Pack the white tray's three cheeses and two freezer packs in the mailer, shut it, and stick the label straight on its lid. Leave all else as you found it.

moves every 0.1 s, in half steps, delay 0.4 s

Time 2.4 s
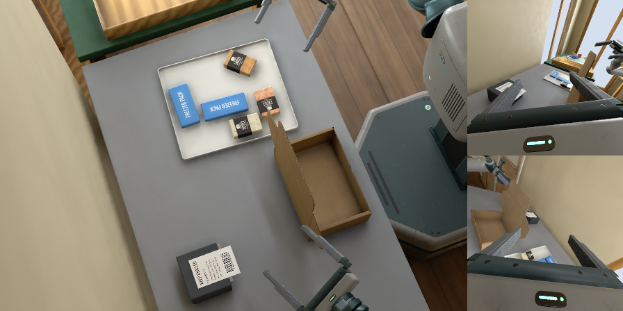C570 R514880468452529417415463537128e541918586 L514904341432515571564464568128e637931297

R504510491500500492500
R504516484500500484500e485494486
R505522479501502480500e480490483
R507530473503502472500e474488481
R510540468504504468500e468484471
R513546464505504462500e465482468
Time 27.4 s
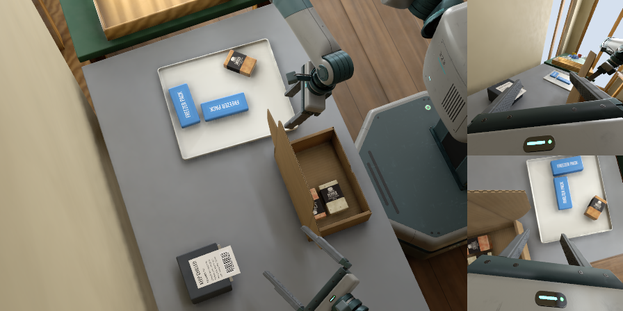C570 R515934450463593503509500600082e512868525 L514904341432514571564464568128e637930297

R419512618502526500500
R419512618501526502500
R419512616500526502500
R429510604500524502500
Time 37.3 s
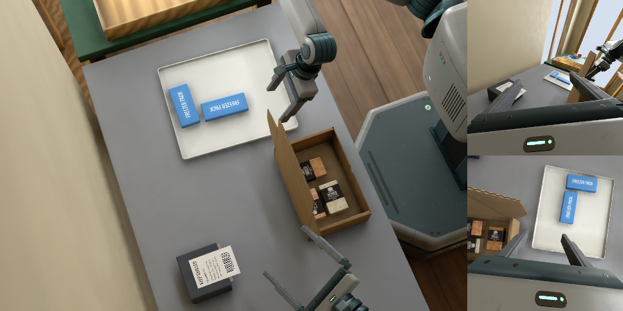C570 R508933451464593488469500595087e515873542 L514904341432514571564464568128e637930297

R382526503500504502500e490526489
R406532497500504502500e488520481
R441526496e488522481
Re494510490
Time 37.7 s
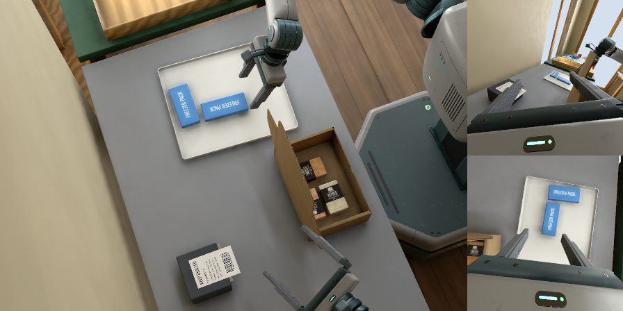C570 R487934457465593489471500596087e516878549 L514904341432515571564464568128e637930297

hold
hold
hold
hold
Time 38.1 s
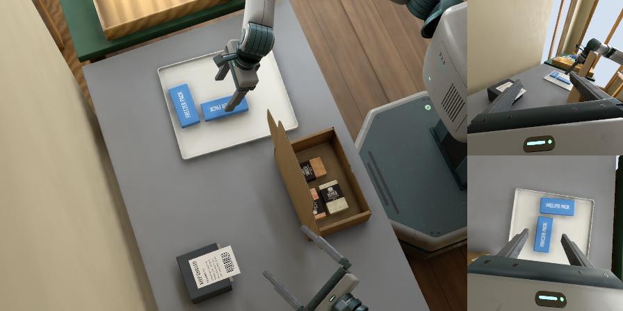C570 R475939457465593490473500596087e515881547 L514904341432515571564464568128e637930297

hold
R502500500
R502500499
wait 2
R502498500
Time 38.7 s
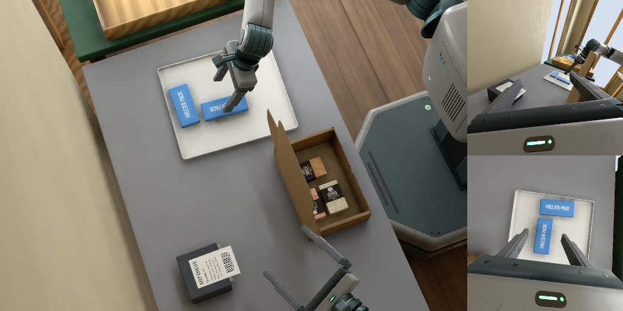C570 R474939457464593490473500596087e515880547 L514904341432514571564464568128e637930297

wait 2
R501524502500500500497
R501550502500500500494
R501574502
R501578502
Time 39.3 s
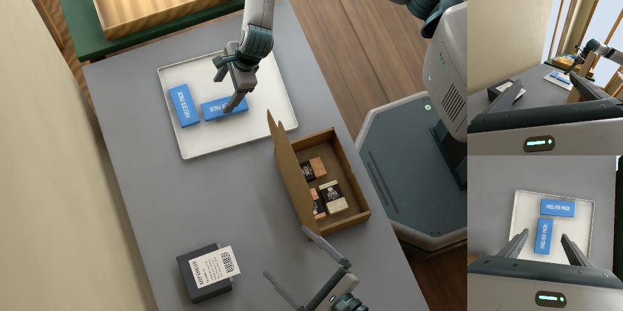C570 R474939456464593490473500596087e515880547 L514904341432514571564464568128e637930297

R503570503
R501554502
R501538502
R501528502
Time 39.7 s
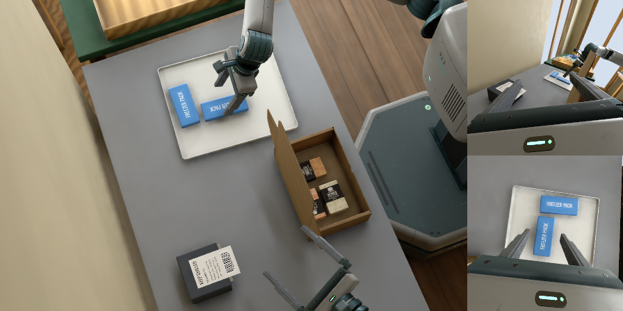C570 R474950457464593490473500596081e514886547 L514904341432515571564464568128e637930297

R501516502
hold
hold
R502500500500500500463
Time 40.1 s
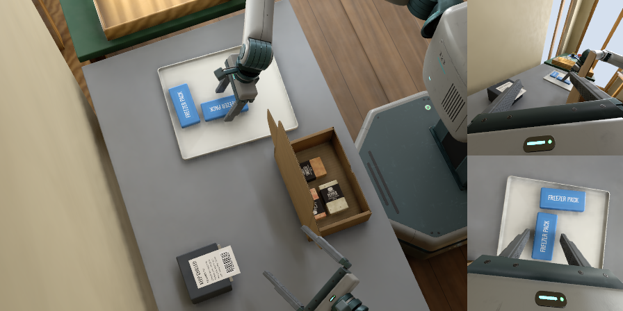C570 R475957457464593490473500596081e514890547 L514904341432514571564464568128e637930297

hold
hold
hold
hold
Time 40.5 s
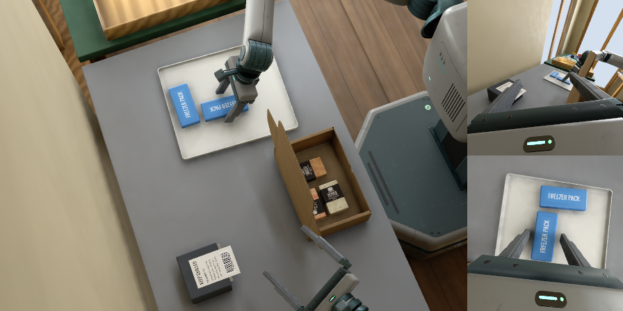C570 R475958457464593490473500596061e514891547 L514904341432514571564464568128e637930297

hold
R502476500
R502450500e502474500
R502410500e504452499
R508380500e507436498
R534376494500498502500
R567390488
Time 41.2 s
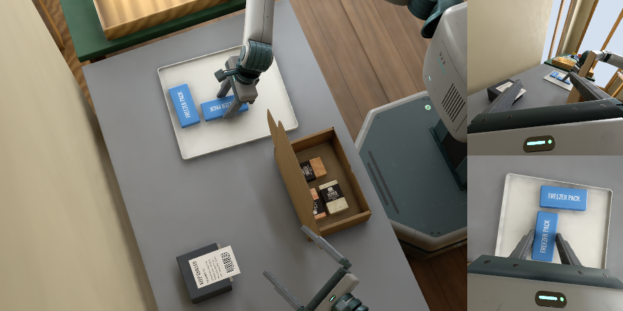C570 R475957457464593490473500596057e514889547 L514904341432515571564464568128e637930297

R604428481
R628460474500498500500
R643486472500496498500e496470468
R646496471
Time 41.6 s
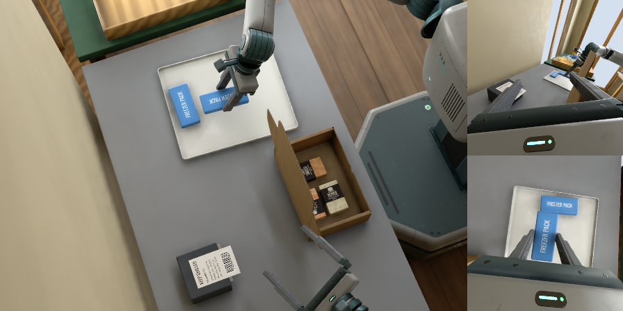C570 R479937456464593489472500596057e515879547 L514904341432514571564464568128e637930297

R647500467
R644500460500498498500
R636500441500496498500
R626500424e483464370
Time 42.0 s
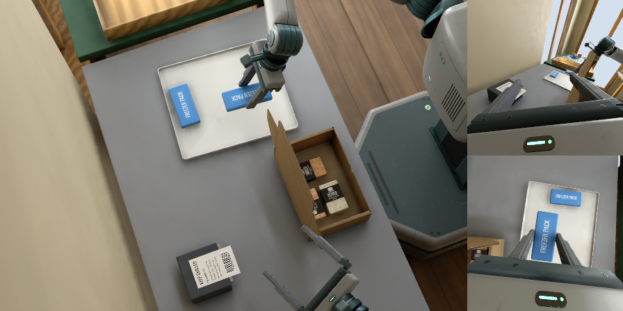C570 R500932451463592489471500596057e515874543 L514904341432514571564464568128e637931297

R607502401500496498500e487466348
R589502384e493472337
R566502370e502482338
R549500362498496500500e510488344
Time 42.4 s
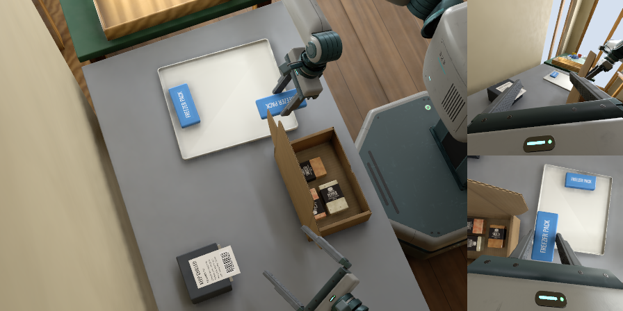C570 R522932443464592489469500595057e512869528 L514904341432514571564464568128e637930297

R537500359
R534500358
R532500355
R530500357498496501500
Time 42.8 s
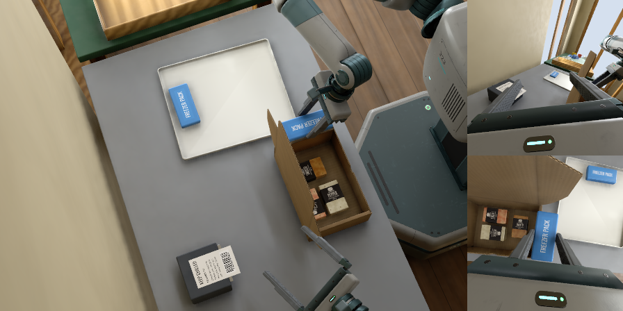C570 R533933426464593489468499595057e512864501 L514904340432514571564464568128e637931297

R526498372
R520498396
R512498435
R506498468
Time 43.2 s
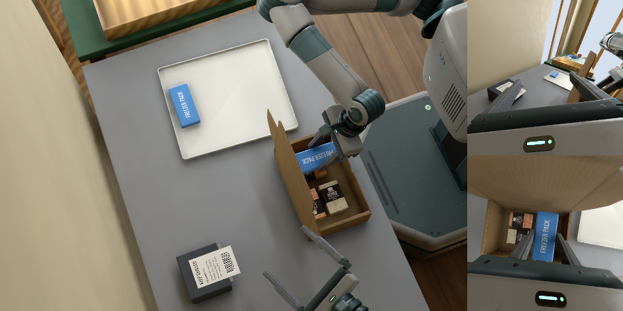C570 R539933399465593489467499594057e517864478 L514904340432514571564464568128e637930297

hold
hold
hold
hold
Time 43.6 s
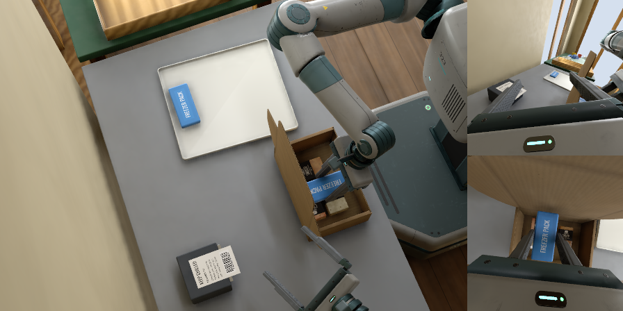C570 R542933386465593488466499594057e521865466 L514904340432514571564464568128e637930297

hold
hold
R501496504
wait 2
R501522504
R500548502
R500576502
R501584502
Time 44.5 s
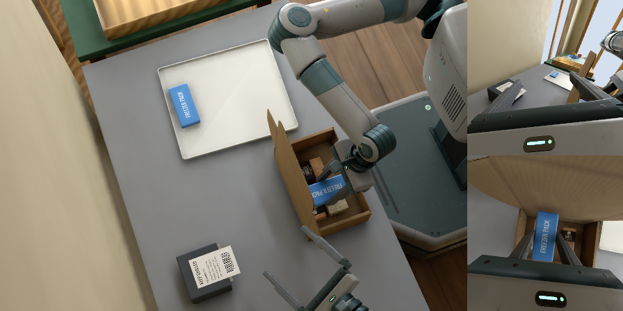C570 R542933385465593487466500594057e521865466 L514904340432514571564464568128e637930297

R501574502
R503556503
R501538502
R501526502500500500510
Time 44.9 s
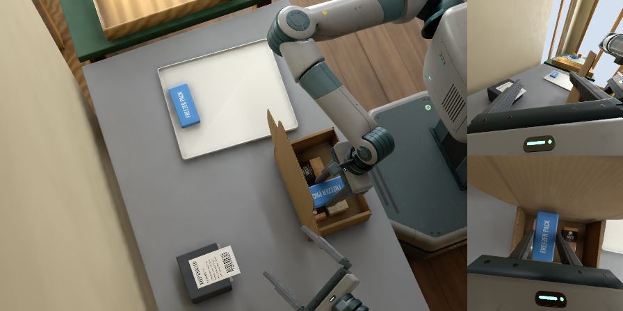C570 R542943385465593487466500594057e520871465 L514904340432514571564464568128e637930297

R501514502
hold
hold
hold
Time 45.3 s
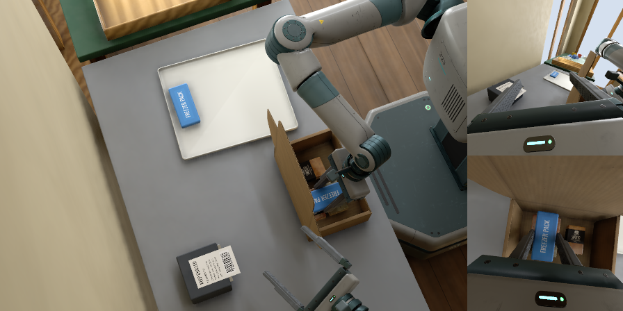C570 R542951385464593487466500594059e519876464 L514904340432514571564464568128e637930297

hold
R501468502e503476505
R501434504
R497402514500496500500
R492396531500490500503
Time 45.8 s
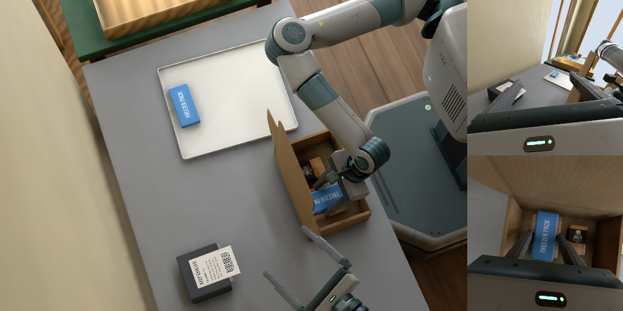C570 R542952385465593487466500594067e519877464 L514904340432514571564464568128e637930297

R478420564500478500500
R465452597498466500500
R458480619498460500500
R455490629498456500500
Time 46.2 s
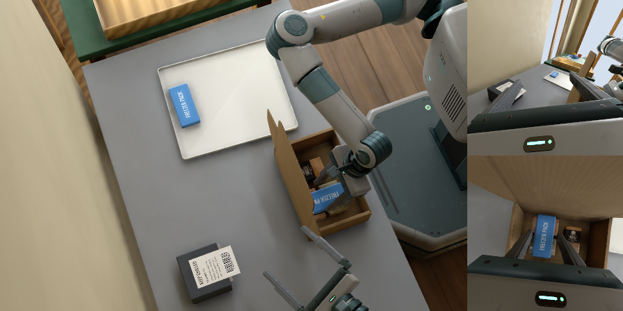C570 R541940387465593487464500593067e520869467 L514904340432514572564464568128e637930297

R455494631498456501500e469522682
R455494631500454502504
R451496630500454500500
R446498625500454500500
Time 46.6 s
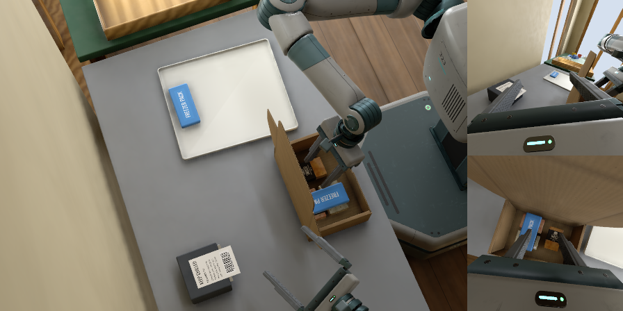C570 R535934403468592479446501584070e513868490 L514904341432514571564464568128e637930297

R434498615500454500500
R424500607500452502500e529550672
R411502593500452502500e535548649
R398504579498450501500e536548627
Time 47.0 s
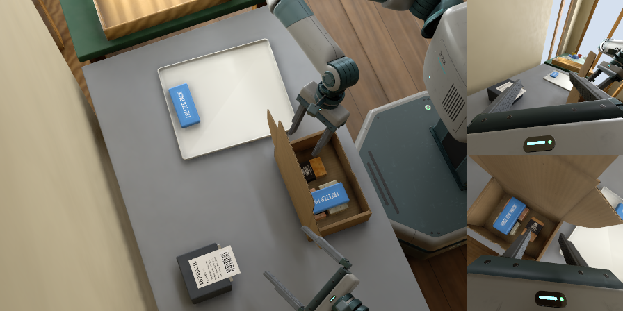C570 R527934424474592470426501567074e510873522 L514904340432514571564464568128e637930297

R385506564498452500500
R376506551498452501500
R371508544500454502500
R371508538497454503500
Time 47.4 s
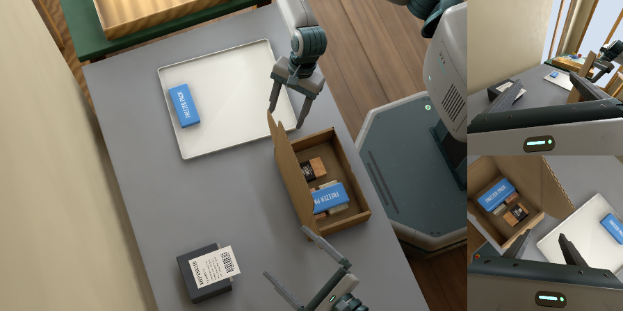C570 R513934439483592464410501545074e515881548 L514904341432514571564464568128e637930297

R369508535500454502500
R369508535497454503500
R369508535499454504500
R369510535497456503500
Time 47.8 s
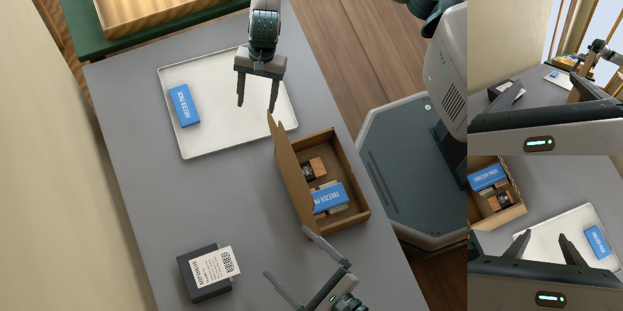C570 R490936448495591459401502516074e518887555 L514904341432515571564464568128e637930297

R372508534499456504500
R374508532499458504500
R389508530499462504500
R407506524500468502500
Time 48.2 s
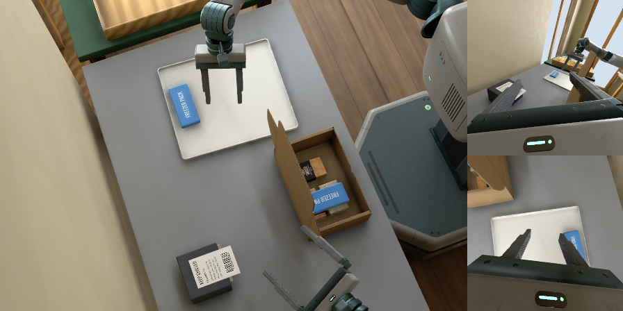C570 R471937453504591458400501493074e515891550 L514904341432515571564464568128e637930297

R440504518501478502500
R469500509501488502500
hold
hold
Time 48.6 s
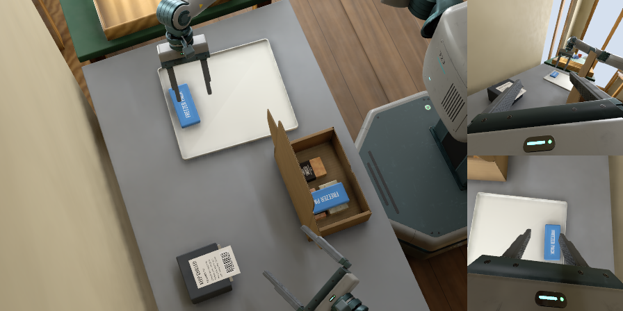C570 R450939458514590459405501470074e510892536 L514904341432515571564464568128e637930297

hold
hold
hold
hold
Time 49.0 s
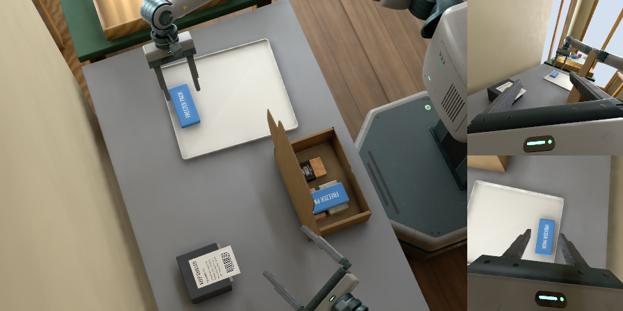C570 R447939459515590460406500466074e509892531 L514904341432514571564465568128e637930297

R504498499
hold
hold
hold
R500532500500500500496
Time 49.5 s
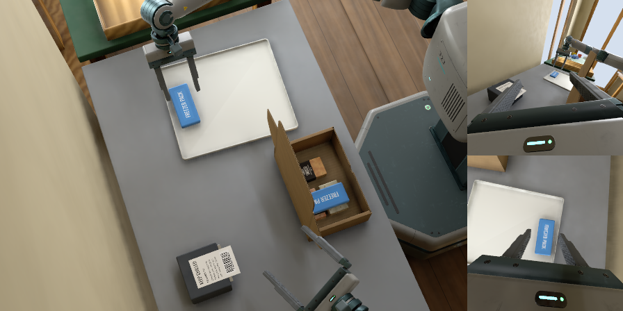C570 R447939458514591460406500467074e509892531 L514904341432514571564464568128e637930297

R498564500500500500495
R498586500
R498582500
R502560500
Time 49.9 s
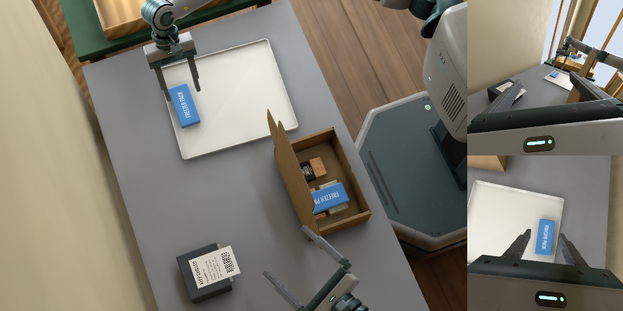C570 R448941458514591460406500467069e509892531 L514904341432514571564464568128e637930297

R506536501e501514502
R507518504
R509508504
R507506504
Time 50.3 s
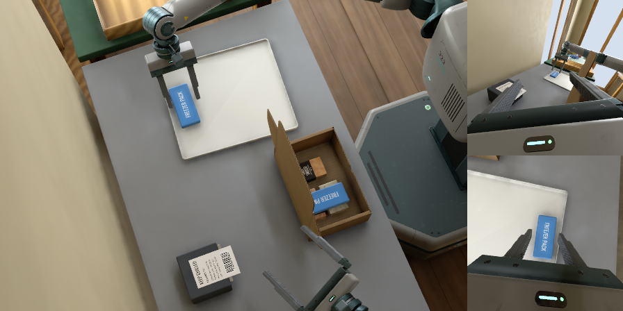C570 R447953458515591460406500466069e509899531 L514904341432515571564464568128e637930297

R506508501
R504510501
R502512500
hold
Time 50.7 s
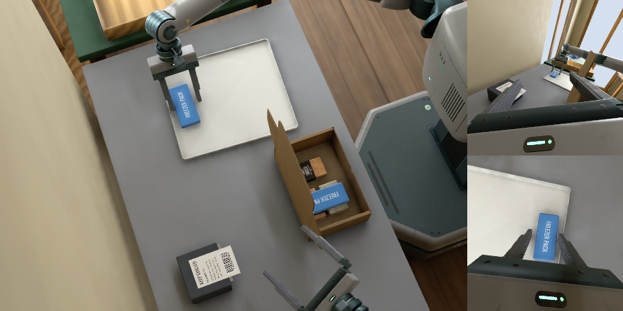C570 R448956458514591460406500467069e509899533 L514904341432514571564464568128e638930297

hold
hold
R501498502500500500475
hold
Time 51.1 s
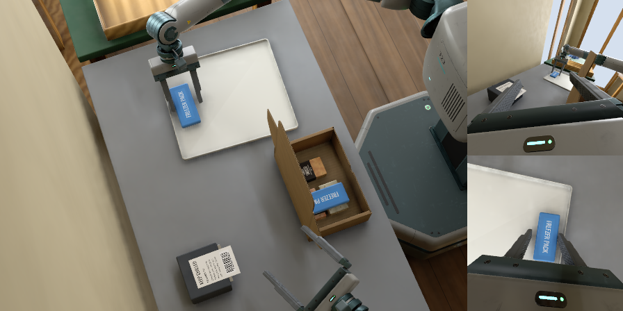C570 R448958458514591460406500467069e509901533 L514904341432514571564464568128e637930297

hold
hold
hold
hold
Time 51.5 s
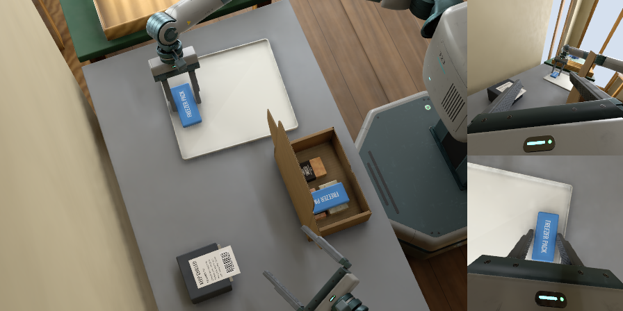C570 R448958458514591460406500467057e509901533 L514904341432514571564464568128e637930297

hold
R502476500
R502450500500502500500
R502408499500508502500
R508380500500514502500
R529376499500524500500
R557392496500532500500
R591430492500540498500
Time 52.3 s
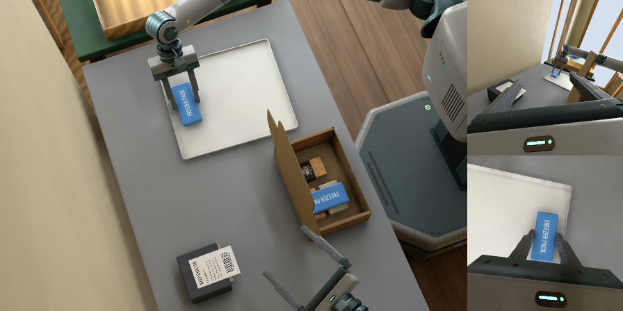C570 R448952458514591460405500468057e509898533 L514904341432515571564464568128e637930297

R616460490498544500500
R635484488497546497500
R643494488497548497500
R648498486499548498500e536484571
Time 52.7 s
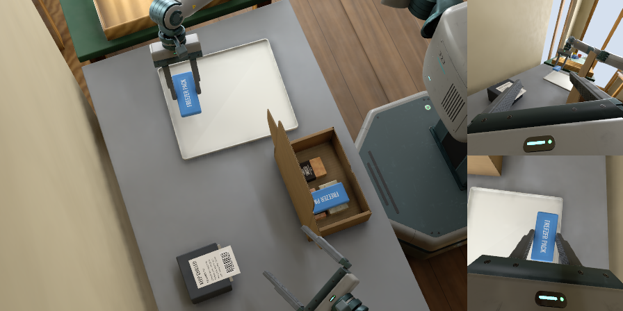C570 R455934457506591459401499484057e512889542 L514904341432514572564464568128e638930297

R648498486499548498500
R650498486499548498500
R647500488499550498500
R645500483499550498500
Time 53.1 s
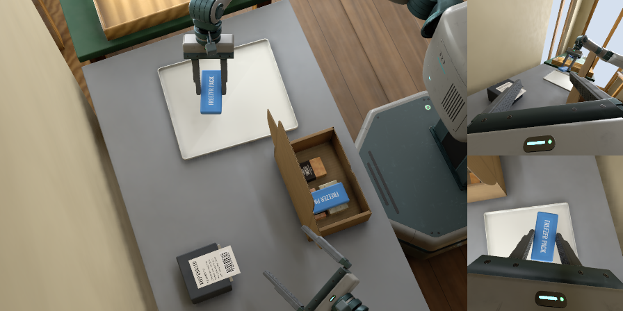C570 R476932455495591458401499511057e518888557 L514904341432514572564464568128e637930297

R638500475499550498500
R630500460500550498500
R616500447500550498500e460452397
R599500426500552498500e451444358
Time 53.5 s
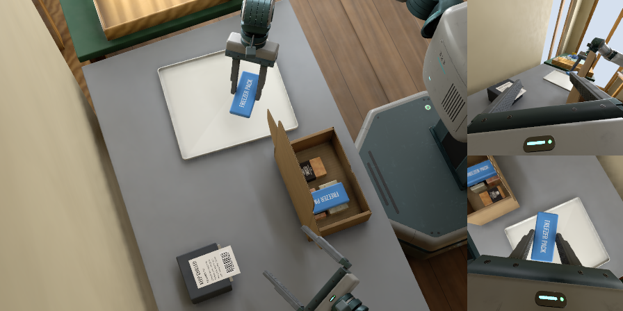C570 R497932453484591460406499535057e522884563 L514904341432514572564464568128e637931297

R583500409500552500500e450444329
R567500391500552500500e457446304
R555500378498550500500e472452291
R545500369498550500500e490456285
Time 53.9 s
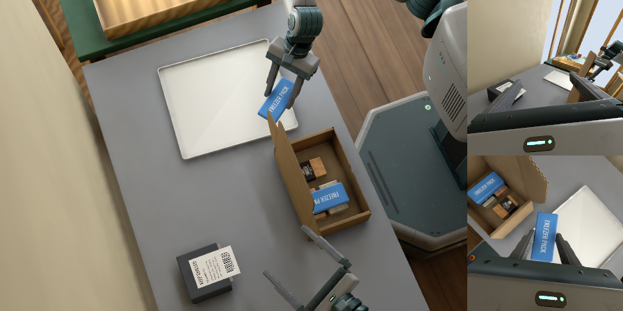C570 R519932445473591467422500563057e516877549 L514904341432515571564464568128e637930297

R542500366498550500500
R536500379498544501500
R530498398498538501500
R520498435498524501500
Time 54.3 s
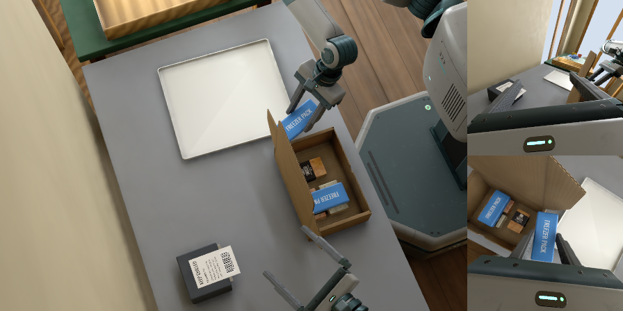C570 R529933426465591477443500582057e511868516 L514904340432514571564464568128e637930297

hold
hold
hold
R501498502500500500500
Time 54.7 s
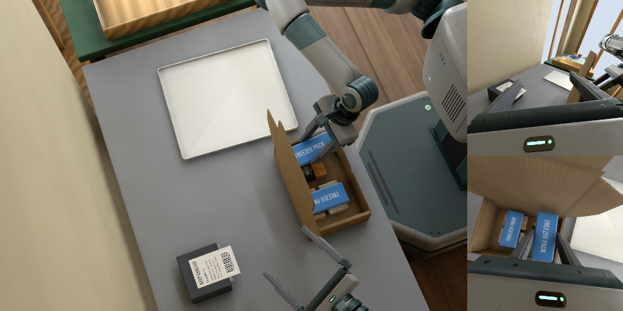C570 R534933408461591485463500593057e514865489 L514904340432514571564464568128e637930297

hold
R502510500
R500534502
R498560501
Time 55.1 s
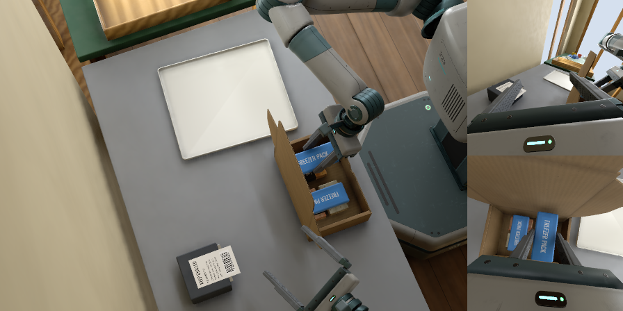C570 R534933407460591485465500594057e514865487 L514904341432514571564464568128e637930297

R498578501
R500578502
R501566502e492542490
R503548503
